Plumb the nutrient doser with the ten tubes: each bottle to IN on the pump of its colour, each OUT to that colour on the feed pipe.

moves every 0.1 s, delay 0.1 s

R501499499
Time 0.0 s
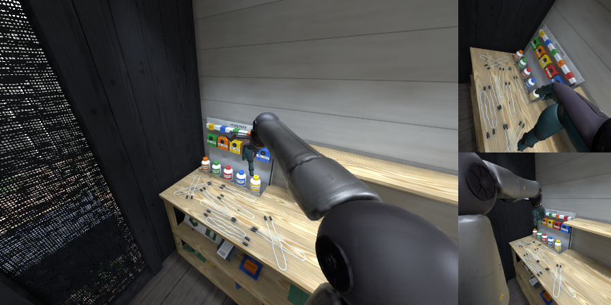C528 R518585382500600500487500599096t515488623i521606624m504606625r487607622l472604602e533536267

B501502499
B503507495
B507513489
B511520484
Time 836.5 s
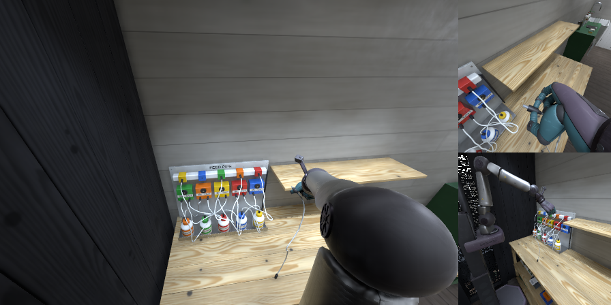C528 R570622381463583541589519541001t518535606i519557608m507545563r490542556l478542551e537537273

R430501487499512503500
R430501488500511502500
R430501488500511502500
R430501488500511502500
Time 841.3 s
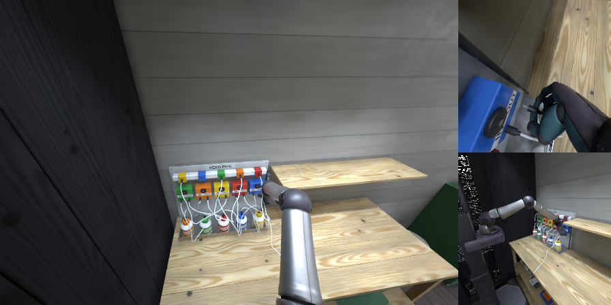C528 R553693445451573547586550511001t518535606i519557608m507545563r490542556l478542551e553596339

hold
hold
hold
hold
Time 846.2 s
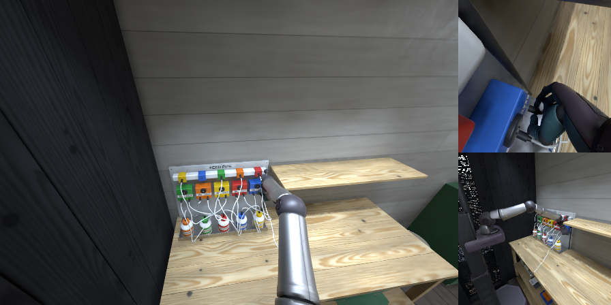C528 R553693451449576541586550514007t515531606i518561608m507545563r490543556l478542551e552605342

R501501485498503501500
R500500485
Ri500501500m500499504r500499502l500499501
Rt501500501m500499506r500498506l501498505
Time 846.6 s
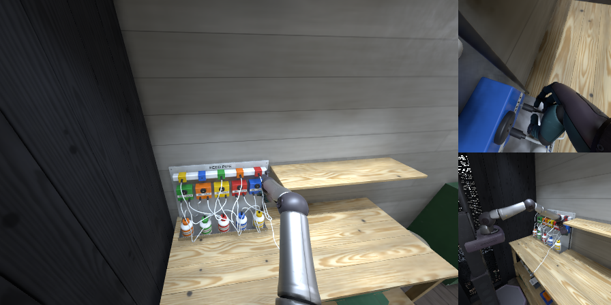C528 R553693448450576541585551511006t515532606i518561608m507545563r490543556l478542551e552602341

Rt502500501m500500507r500499504l500498504
Rm500500506r500497504l501498506
R500499499i499500500m500500505r500498503
Rm500500504r500498503l501499504
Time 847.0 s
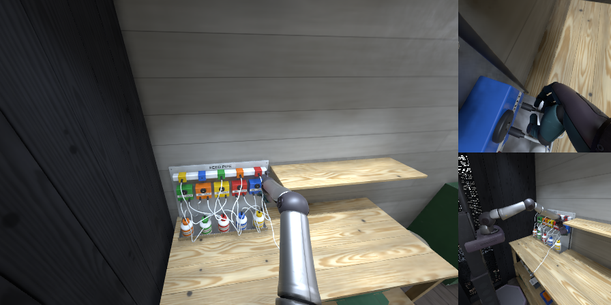C528 R553693447450576541585551511006t517532607i518562608m507544571r490540562l478539556e552601341

Rr500500502
Rr500500502
Rr500501501
Rr500501501
Rr500501501
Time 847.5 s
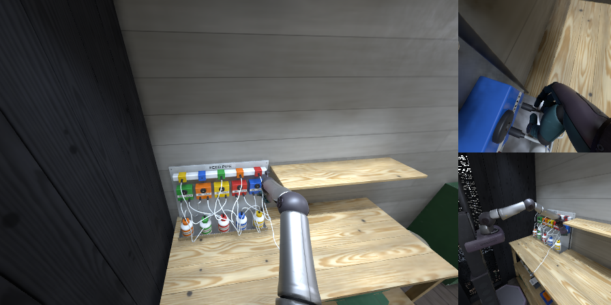C528 R553693447450576541585551511006t517532607i518562608m507544574r490539565l479539559e552601341

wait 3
Rt500503500i500496500
Rt500505500i501494500
hold
Ri501494500
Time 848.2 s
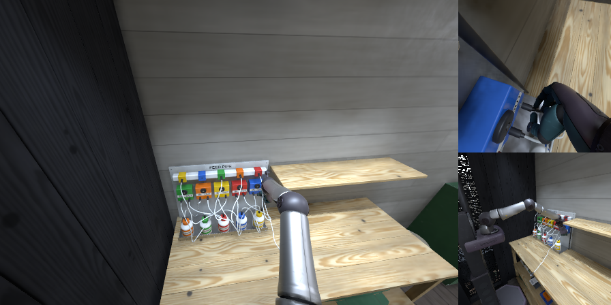C528 R553693447450576541585551511001t517535607i518558608m507544574r490540566l479539559e552601341

Ri500499499
Rt500501500
Rt501503497i501493496
Rt502509494i503487493m500500497r500500497l500501498
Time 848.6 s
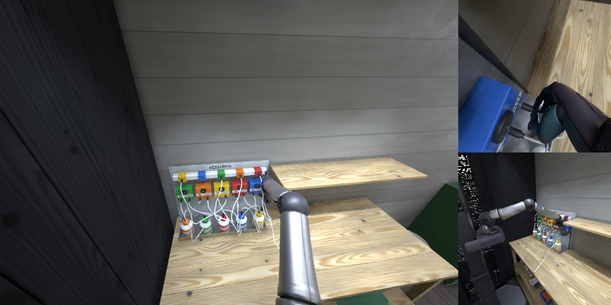C528 R553693447450576541585551511000t517537607i518557608m507544574r490540566l479539559e553601341

Rt502515489i504481488l501500497
Rt502516490m500500497
Ri504483489m500500497r500500497l501500497
Rt502516490m500500497r500500497
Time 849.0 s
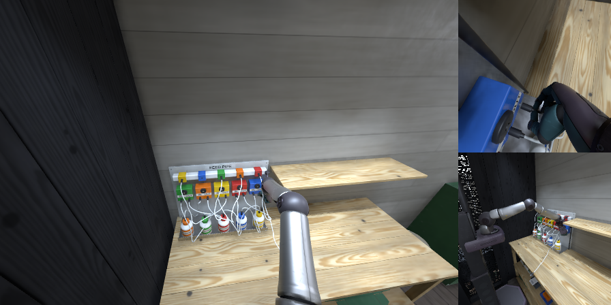C528 R553694447450576541585551510000t518537606i519554607m507544571r490540563l479539557e552601341

Rt502517490m500500497l500500498
Rt502517489i504483488m500500497r500500497l500500498
hold
Rm500500497r500501497l500501498
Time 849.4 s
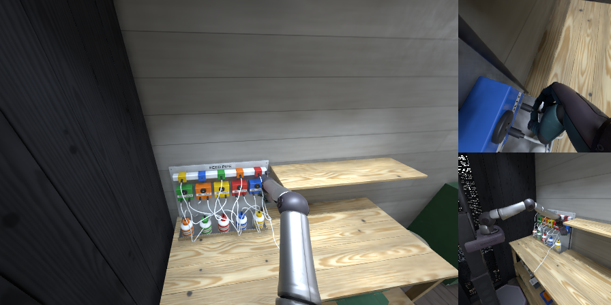C528 R553693447450576541585551510000t518537606i519553608m507544567r491540559l479539554e552601341

hold
Rt503522484i505478483m500500497
R499498501t504525481i506476480m500501498r499501499l500501499
R499497504t504526480i506475479
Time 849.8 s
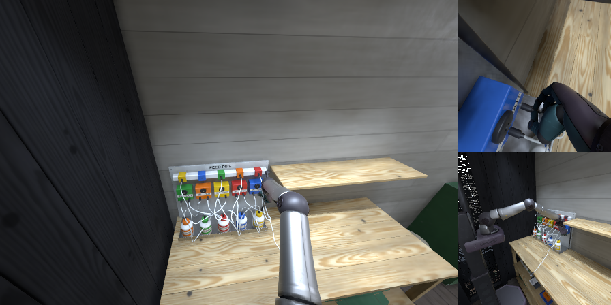C528 R553693447450576541585551510000t518537606i519553608m507544564r491541557l479540552e552601341

R499497506r499501499l500501499
R499496509r500502499l500501499
R499496511
R499495511
